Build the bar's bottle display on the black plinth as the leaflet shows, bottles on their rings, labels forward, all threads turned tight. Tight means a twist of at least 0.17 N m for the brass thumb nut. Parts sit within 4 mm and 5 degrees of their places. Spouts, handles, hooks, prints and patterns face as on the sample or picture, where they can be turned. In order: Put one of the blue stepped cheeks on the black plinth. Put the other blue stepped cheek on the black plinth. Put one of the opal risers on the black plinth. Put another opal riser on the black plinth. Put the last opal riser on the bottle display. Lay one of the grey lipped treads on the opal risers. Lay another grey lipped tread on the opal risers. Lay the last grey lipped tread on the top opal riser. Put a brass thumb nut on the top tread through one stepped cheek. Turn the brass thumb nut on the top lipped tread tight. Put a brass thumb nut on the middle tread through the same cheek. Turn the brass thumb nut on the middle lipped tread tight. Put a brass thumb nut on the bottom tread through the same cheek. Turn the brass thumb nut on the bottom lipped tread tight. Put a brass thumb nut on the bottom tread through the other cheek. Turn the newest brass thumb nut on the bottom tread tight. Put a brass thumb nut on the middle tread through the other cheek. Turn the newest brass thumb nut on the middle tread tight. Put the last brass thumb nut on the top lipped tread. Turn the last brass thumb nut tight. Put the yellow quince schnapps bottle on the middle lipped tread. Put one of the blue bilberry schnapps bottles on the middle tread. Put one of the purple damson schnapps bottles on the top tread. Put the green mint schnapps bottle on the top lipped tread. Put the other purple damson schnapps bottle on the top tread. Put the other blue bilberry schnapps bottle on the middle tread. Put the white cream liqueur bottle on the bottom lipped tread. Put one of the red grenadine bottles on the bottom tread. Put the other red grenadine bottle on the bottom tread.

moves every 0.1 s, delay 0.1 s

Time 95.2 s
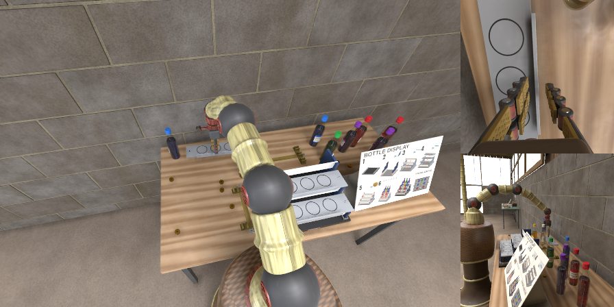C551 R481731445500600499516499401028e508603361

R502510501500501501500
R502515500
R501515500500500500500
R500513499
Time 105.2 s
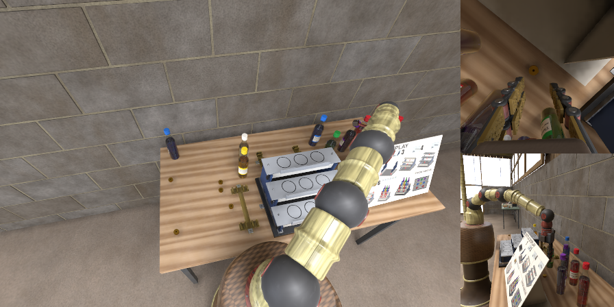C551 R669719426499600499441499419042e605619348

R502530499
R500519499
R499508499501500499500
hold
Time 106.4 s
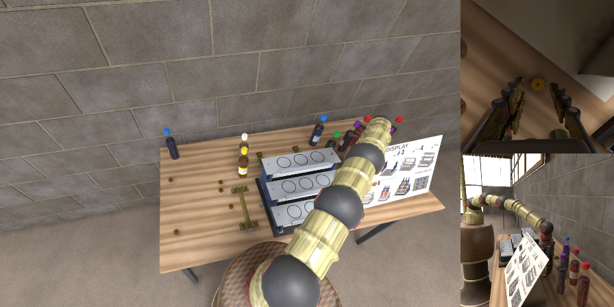C551 R671734427500600500441500420042e607632349

hold
hold
R499502497
R499506497
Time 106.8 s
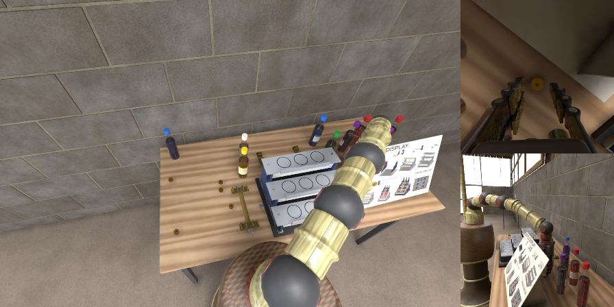C551 R671734427500600500441500420042e607631349

R499510498
R499511498
R499510498
R499506498
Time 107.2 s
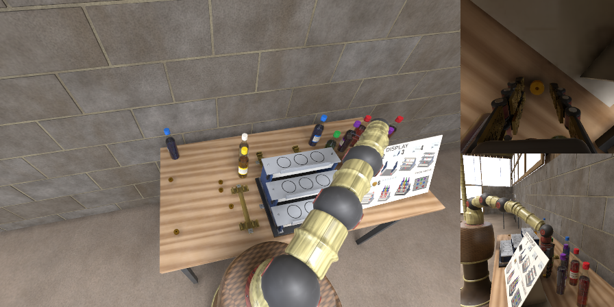C551 R671739426500600500441500420042e607635350

R499502498
hold
hold
R498497497500500500470
R498498497
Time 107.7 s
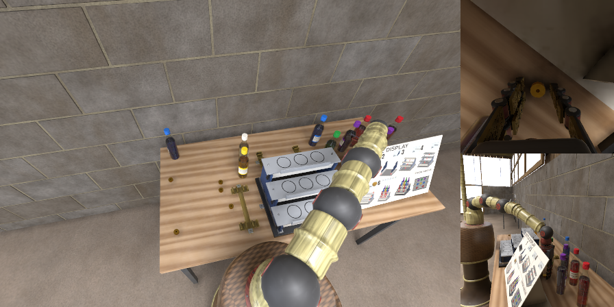C551 R672741426500600500441500420042e607637350

hold
hold
hold
hold
hold
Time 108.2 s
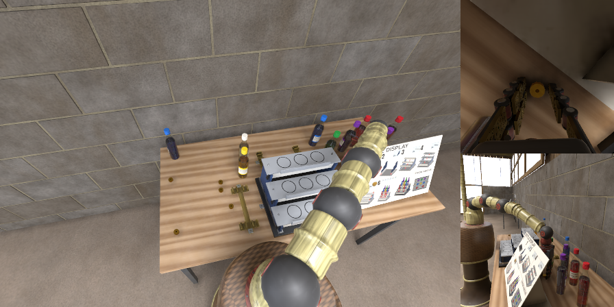C551 R672741426500600500441500420033e607637350

hold
hold
hold
hold
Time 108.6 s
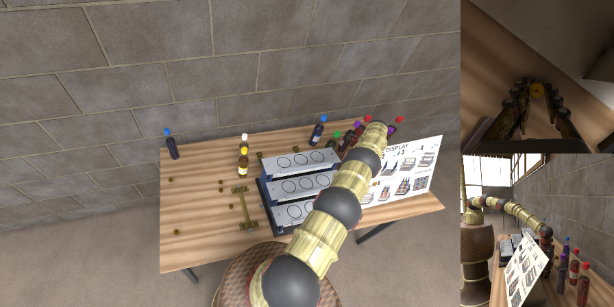C551 R672741426500600500441500420023e607637350

hold
hold
hold
R499490498
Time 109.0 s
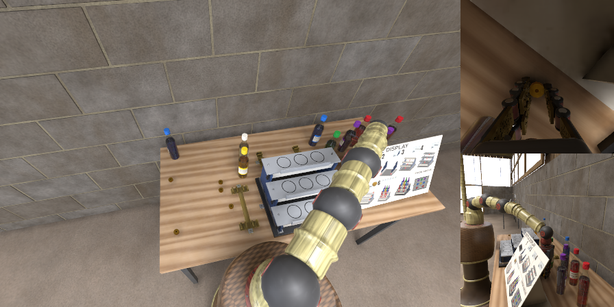C551 R672741426500600500441500420022e607637350

R498482500500498499500
R497468504500491499500
R493460507500483500500
R487456506500474500500
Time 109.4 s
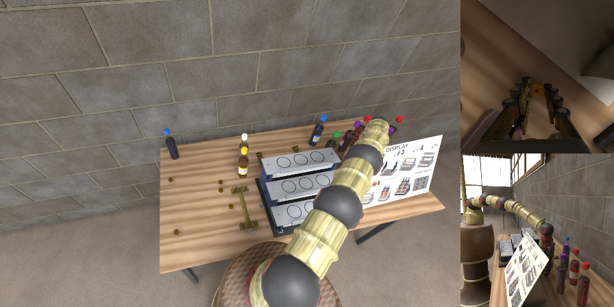C551 R671735427500600500445500416022e606633350

R480459501500466500500
R478464496500461500500
R479467493500459501500
R481473491499458501500
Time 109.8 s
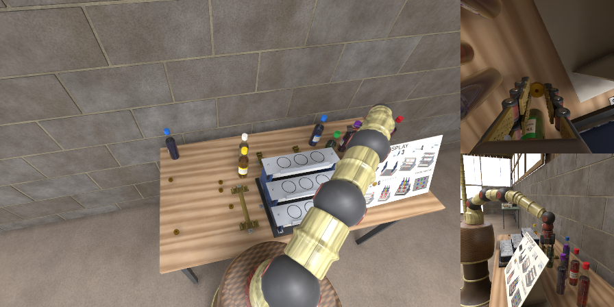C551 R664717429501600501496501400022e601611349

R483475491499458500500
R484478490499458500500
R484478490500458500500
R484479490500458500500
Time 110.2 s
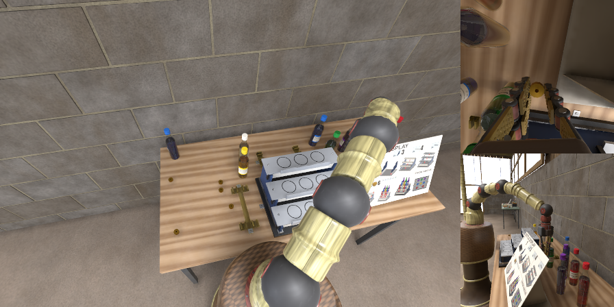C551 R657708426501600500549500413022e597601347

R485479491499457500500
R486481491499457500500
R486482491499457500500
R486482491500457500500
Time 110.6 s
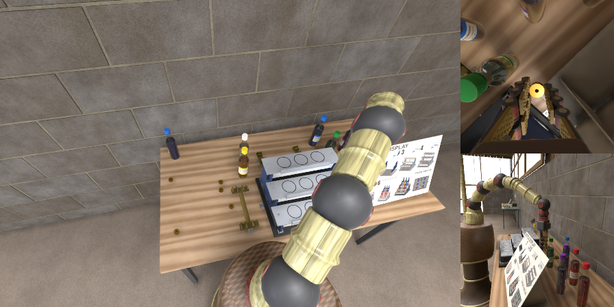C551 R651700423501600500591499458022e593590343

R486481491500458500500
R486482490499458500500
R486483490499457500500
R486484491499457501500
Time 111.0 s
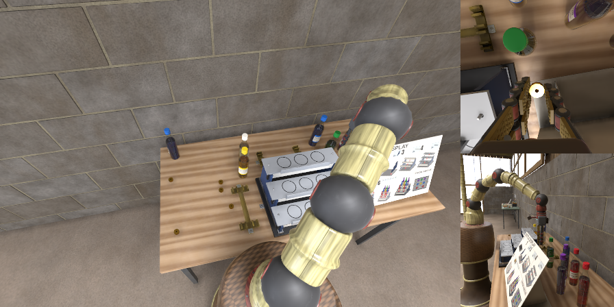C551 R646693420501600500598499519022e589582340

R487483491500457501500
R486483490500457500500
R485483490500458500500
R485483490500458500500
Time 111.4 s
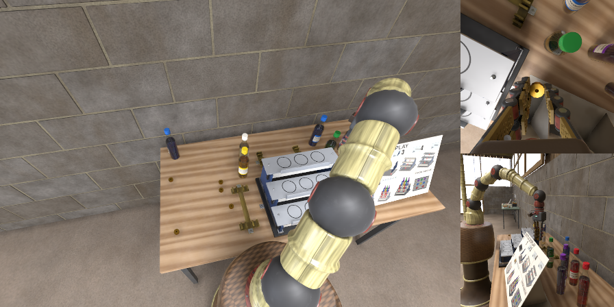C551 R640687416500600500568500574022e585575336

R485485490500457500500
R485485490500457500500
R484485489499457500500
R482486489499457500500
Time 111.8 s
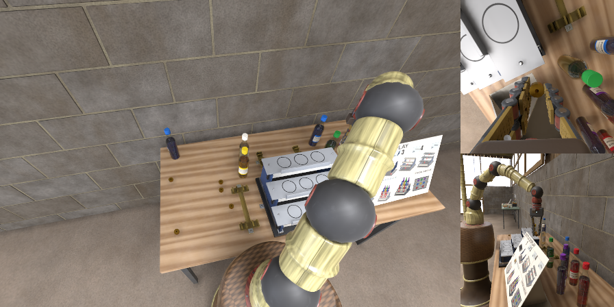C551 R634682412500600501512499599022e581568332

R481488488500458500500
R481492488500462500500
R482498489500466500500
R484508492499474500500
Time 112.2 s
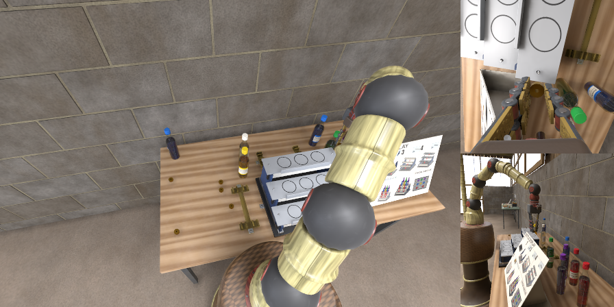C551 R626677408500600500453500588022e575561327

R488515494499482501500
R493517496500490501500
R497513497
R499505497
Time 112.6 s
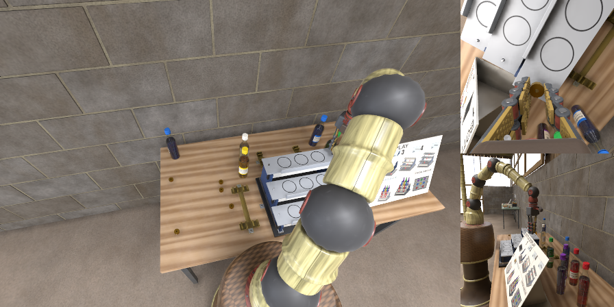C551 R622683406500600499430500571022e574562327

hold
hold
R499498499
Re499506501
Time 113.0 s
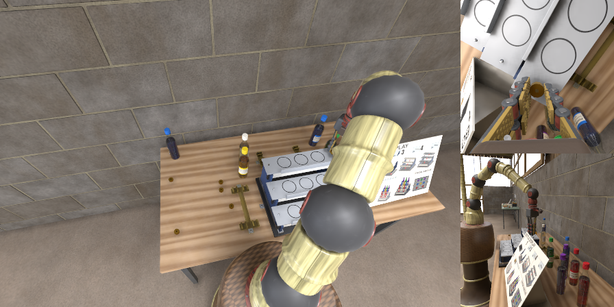C551 R621685406500600500429500571022e574562327

hold
R502500500
R505501504500499499500
R506504506
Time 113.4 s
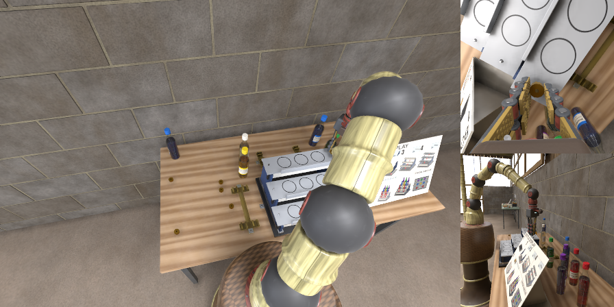C551 R622685406500600500430500571022e574563328

R504505504
R502506501
R501506499
R500504499
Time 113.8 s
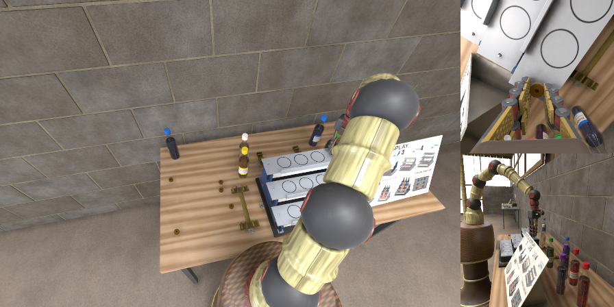C551 R623688408500600499429501570022e576565330

hold
hold
R500501499500525500500
R500501499500550500500
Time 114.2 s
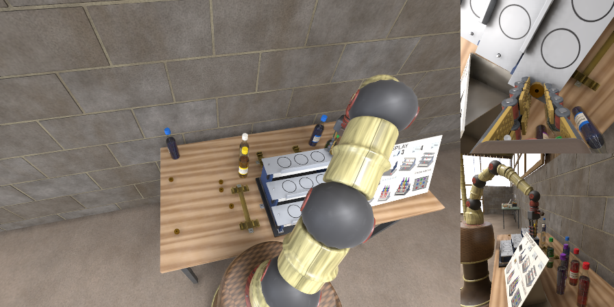C551 R624689408500600500429501570022e576566331

R500501499500561500500
R500501499501562499500
R500501499501562499500
R500501499500562500500
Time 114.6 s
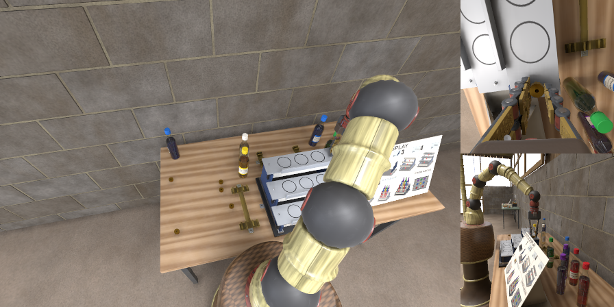C551 R624689409500600499500501600022e576566331

R501501499501562500500
R501501498501562500500
R500501498501562499500
R500501498501562499500
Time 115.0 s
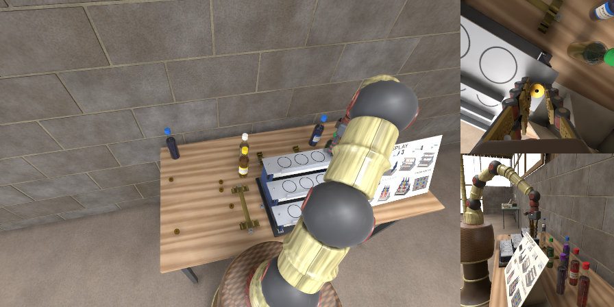C551 R624689409500600499578501562022e577567331

R500501498501562499500
R500501498501562499500
R500501497500562499500
R500501497500562499500
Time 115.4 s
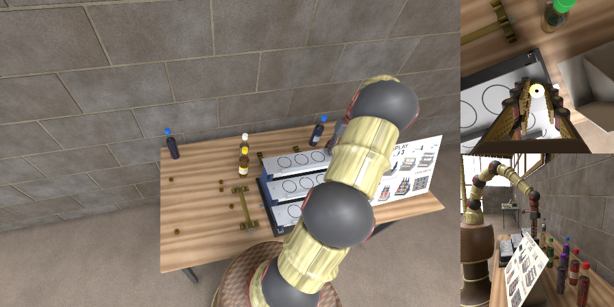C551 R624689408500600499597500477022e577566331

R499501497500562499500
R499501497500562499500
R499500497501562499500
R499500497501562500500
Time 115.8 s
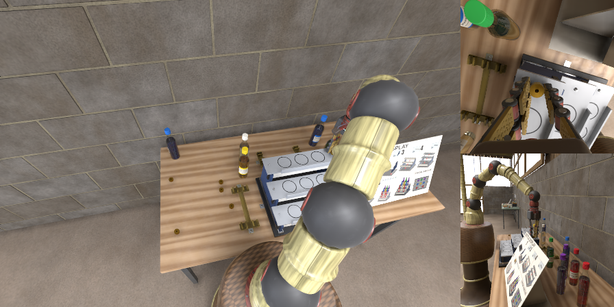C551 R624689408500600499543499410022e577566331

R499500497500562500500
R499500497500562500500
R499500498501562500500
R499500498501562499500
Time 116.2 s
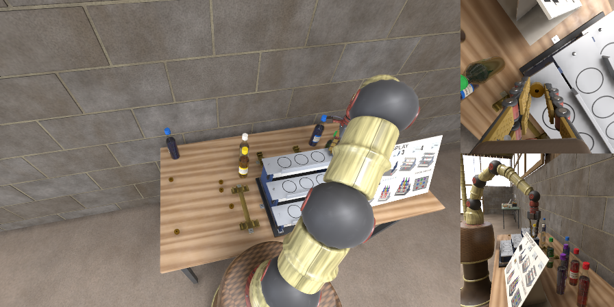C551 R624689408500600499456499410022e576566330

R499500498500562499500
R499500498500562500500
R500500498501562499500
R500500498500558499500
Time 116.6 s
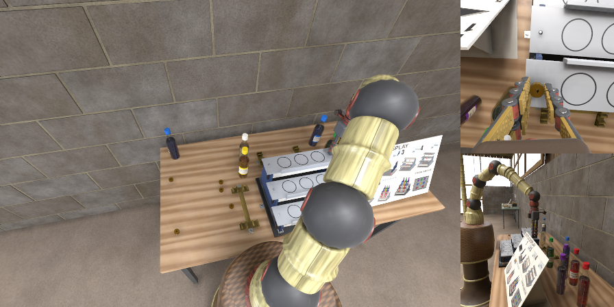C551 R624689408500600499402500478022e576566330

R499500498500538499500
hold
hold
R500500498
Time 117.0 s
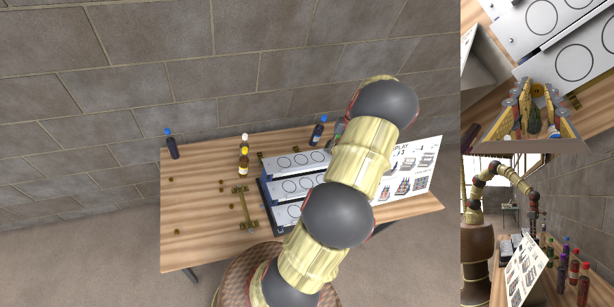C551 R623689408500600500406500533022e576566330

R500500498500500500511
hold
hold
hold
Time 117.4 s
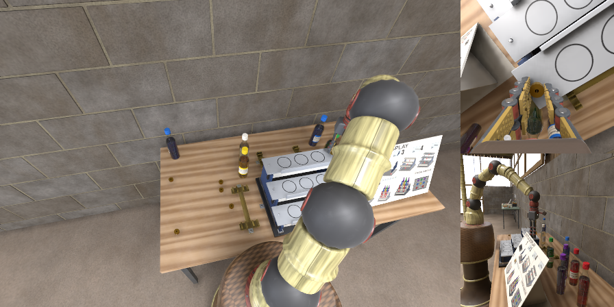C551 R624689408500600500406500533022e576566331

hold
R499498499
R499498498500496500500
R499498498500476500500
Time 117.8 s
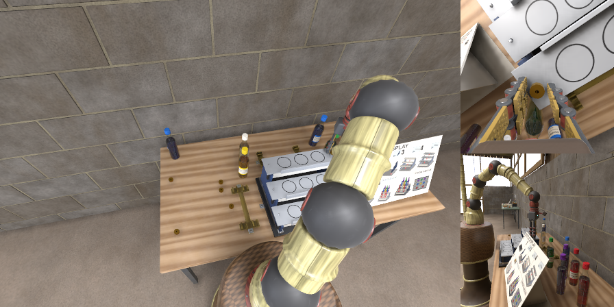C551 R623690408500600500406500533033e576566330

R500498498500453500500
R500498498500441500500
R500498498500439500500
R500498498500439500500
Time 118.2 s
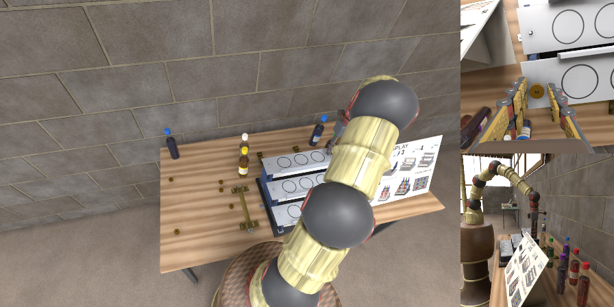C551 R623690408500600499403500477033e576566330

R500498498500439500500
R500498498500439500500
R500498498500438500500
R501498498500438500500
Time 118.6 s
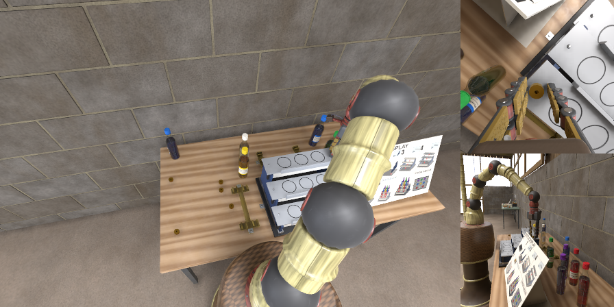C551 R624690408500600500457500410033e576566330

R501498498500439500500
R500498499500439500500
R500498499500439500500
R500498499500439500500
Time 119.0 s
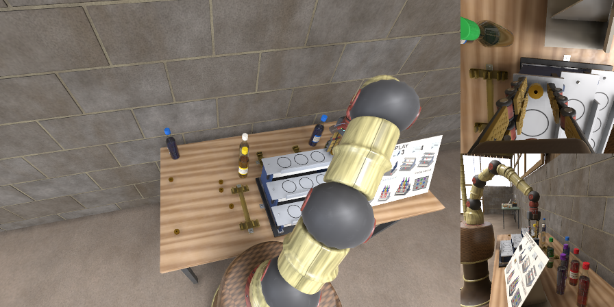C551 R624690407500600500544500410033e576566330

R500498499499439500500
R500498499500439500500
R500498500500439500500
R500498499500439500500
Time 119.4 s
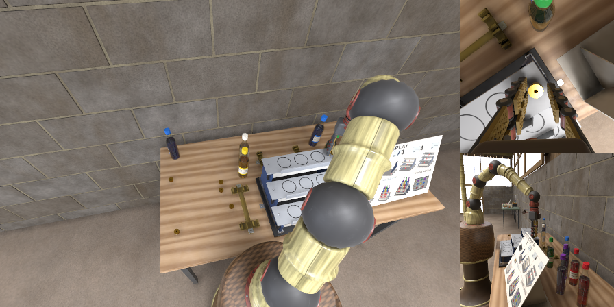C551 R624690408500600499598500479033e577566330

R499498499500438500500
R499498499500438500500
R499498500500439500500
R499498499500439500500
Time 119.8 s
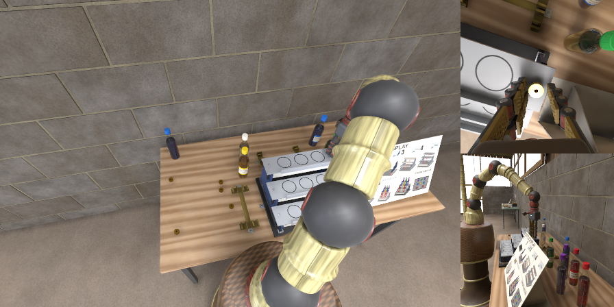C551 R624689408500600499577500564033e577566331

R499498499500443500479
R499498499500464500500
R499498499500486500500
hold
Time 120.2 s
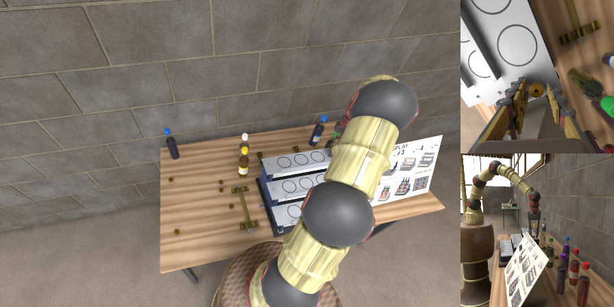C551 R624689408500600499513501599033e576566331

hold
hold
hold
hold
hold
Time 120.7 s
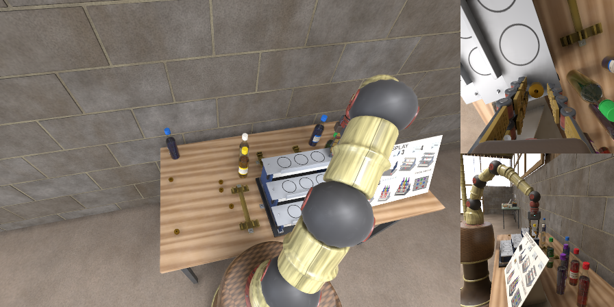C551 R624689408500600499511501599031e576566331

hold
hold
hold
hold
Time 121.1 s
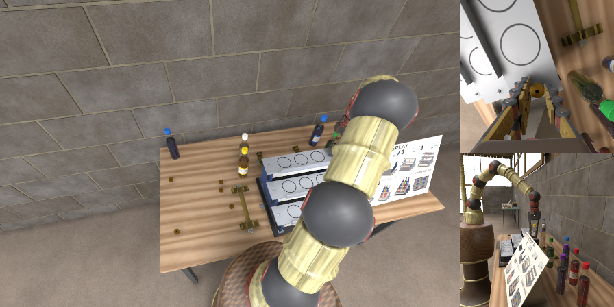C551 R624690408500600499511501599022e576566331

hold
R500498500501504500500
R500498499501525499500
R500498499501548499500
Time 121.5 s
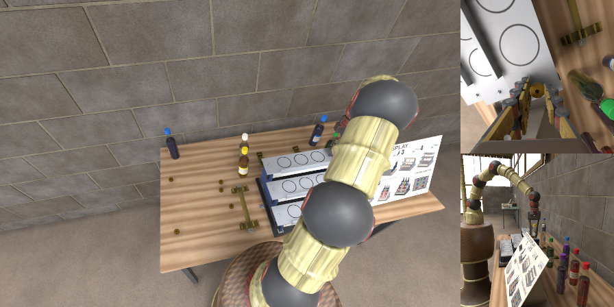C551 R624690408500600499517501599022e577566331

R501498499501559499500
R501498499501561499500
R501498499501562499500
R501498499501562499500
